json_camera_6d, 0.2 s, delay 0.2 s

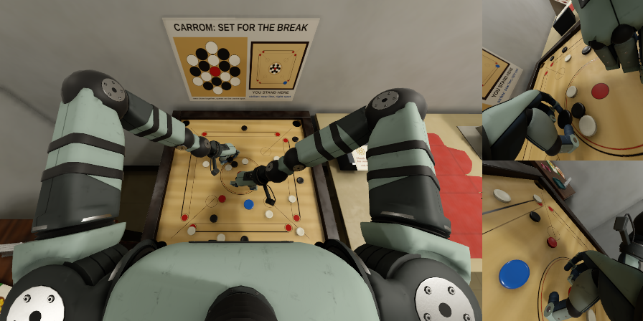R 11 109 686, 0 46 89, -98 -17 8, 28, tips 13 11 91, 13 68 91, 5 37 62, -8 34 55. L -49 -2 745, 0 47 89, -83 50 -26, 14, tips 14 -20 90, 15 -58 91, 6 -37 55, -8 -35 49. Base. Head 0 62. Camera 683, 0 -47 -88
{"right": {"position": [0.011, 0.109, 0.686], "rotation": [-0.188, 0.872, -0.453, -0.982, -0.169, 0.082], "gripper": 0.028, "thumb": [0.013, 0.011, 0.091], "index": [0.013, 0.068, 0.091], "middle": [0.005, 0.037, 0.062], "ring": [-0.008, 0.034, 0.055]}, "left": {"position": [-0.049, -0.002, 0.745], "rotation": [0.564, 0.732, -0.383, -0.826, 0.497, -0.265], "gripper": 0.014, "thumb": [0.014, -0.020, 0.090], "index": [0.015, -0.058, 0.091], "middle": [0.006, -0.037, 0.055], "ring": [-0.008, -0.035, 0.049]}, "base": [0.000, 0.000, 0.000], "head": [-0.001, 1.082]}

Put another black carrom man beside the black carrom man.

{"right": {"position": [0.030, 0.165, 0.670], "rotation": [-0.021, 0.888, -0.460, -1.000, -0.023, 0.003], "gripper": 0.028, "thumb": [0.012, 0.010, 0.090], "index": [0.013, 0.068, 0.091], "middle": [0.005, 0.037, 0.062], "ring": [-0.008, 0.034, 0.055]}, "left": {"position": [-0.028, 0.038, 0.737], "rotation": [0.506, 0.765, -0.399, -0.862, 0.447, -0.238], "gripper": 0.000, "thumb": [0.014, -0.023, 0.089], "index": [0.015, -0.054, 0.090], "middle": [0.006, -0.037, 0.056], "ring": [-0.008, -0.034, 0.049]}, "base": [0.000, 0.000, 0.000], "head": [-0.001, 1.082]}
